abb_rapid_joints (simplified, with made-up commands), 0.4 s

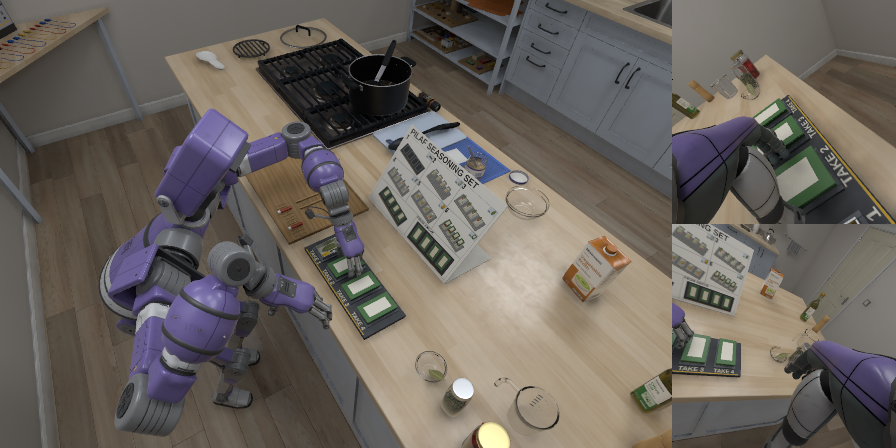R joints 155 72 -76 121 -85 100 -131, 414 -270 1170, 0 0 -100, 100 0 0, 96, tips 15 -12 123, 21 106 124, 4 106 125, -13 107 122. L joints 123 40 -89 108 85 -56 12, 510 19 952, -1 1 -100, -53 85 1, 64, tips 15 -7 125, 24 -85 126, 6 -85 126, -10 -40 64. Torso joints 364. Base. Camera 519 -694 1953, -4 65 -75, 100 5 0
T_ROB_R: MoveAbsJ [154.9,72.3,-76.2,121.4,-85.3,99.7,-130.6], v10, fine, tool0;
T_ROB_R: g_MoveTo 96.0;
T_ROB_R: Set_thumb [14.9,-12.0,123.1];
T_ROB_R: Set_index [21.1,105.6,124.2];
T_ROB_R: Set_middle [3.9,106.3,125.3];
T_ROB_R: Set_ring [-12.5,106.7,121.6];
T_ROB_L: MoveAbsJ [123.2,39.9,-88.8,108.1,85.3,-56.1,12.0], v10, fine, tool0;
T_ROB_L: g_MoveTo 63.6;
T_ROB_L: Set_thumb [14.7,-6.7,124.6];
T_ROB_L: Set_index [24.2,-85.3,125.6];
T_ROB_L: Set_middle [6.0,-85.2,125.7];
T_ROB_L: Set_ring [-10.2,-40.2,63.8];
Set_torso [364.2];
Set_base [0.0,0.0,0.0];

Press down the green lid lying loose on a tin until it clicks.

T_ROB_L: MoveAbsJ [124.0,40.5,-88.1,108.9,85.2,-56.7,13.3], v30, fine, tool0;
T_ROB_L: g_MoveTo 46.2;
T_ROB_L: Set_thumb [14.7,-16.4,124.7];
T_ROB_L: Set_index [24.2,-75.1,125.6];
T_ROB_L: Set_middle [6.0,-74.4,125.7];
T_ROB_L: Set_ring [-10.2,-40.3,65.4];
Set_base [-0.1,-0.3,0.0];
